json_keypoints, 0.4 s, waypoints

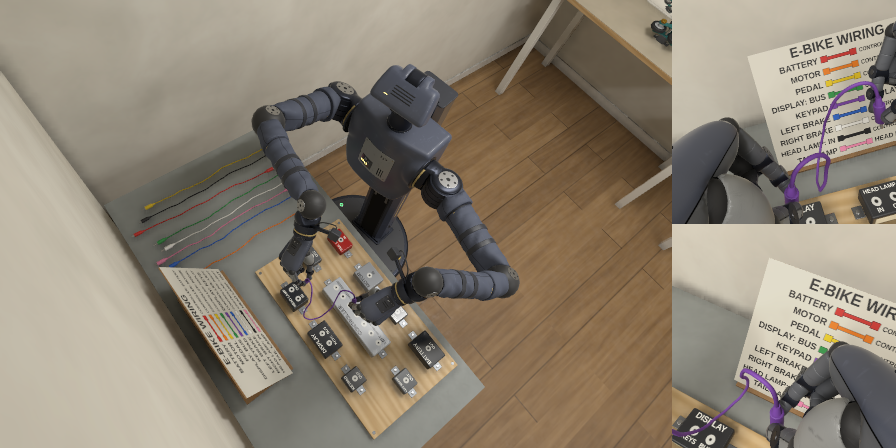R 581 150 301, -6 44 -90, 100 -3 -8, 0, tips 14 39 123, 16 60 125, 7 44 65, -9 40 59, -21 39 54. L 530 286 302, 3 -43 -90, -100 3 -4, 0, tips 14 -37 124, 16 -58 126, 7 -45 63, -10 -43 56, -20 -38 53. Base. Camera 903 379 1448, -39 -23 -89, -70 71 12
{"right": {"points": [588.0, 97.5, 409.2, 570.8, 150.1, 302.3, 590.7, 149.5, 300.7], "thumb": [14.3, 38.9, 123.4], "index": [15.8, 60.1, 125.4], "middle": [6.7, 44.0, 65.4], "ring": [-9.5, 40.0, 58.8], "little": [-20.6, 38.6, 54.1]}, "left": {"points": [526.3, 337.8, 409.7, 519.6, 286.1, 301.1, 539.6, 285.5, 302.0], "thumb": [14.3, -36.6, 123.8], "index": [16.0, -57.7, 126.0], "middle": [6.5, -45.1, 62.7], "ring": [-10.4, -43.1, 56.3], "little": [-20.5, -38.3, 53.4]}, "base": [0.0, 0.0, 0.000]}

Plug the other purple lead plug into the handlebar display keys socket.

{"right": {"points": [588.1, 95.4, 410.0, 570.8, 148.2, 303.1, 591.1, 147.6, 301.5], "thumb": [18.4, 62.9, 113.0], "index": [20.1, 36.8, 115.3], "middle": [6.6, 44.0, 65.2], "ring": [-9.7, 40.4, 58.7], "little": [-19.9, 39.1, 54.2]}, "left": {"points": [526.4, 335.7, 410.5, 519.8, 284.2, 301.9, 539.8, 283.6, 302.8], "thumb": [18.5, -62.9, 111.5], "index": [20.7, -31.6, 114.0], "middle": [6.5, -45.0, 62.6], "ring": [-10.6, -43.3, 55.6], "little": [-19.6, -38.2, 53.8]}, "base": [-1.8, -0.1, 0.085]}
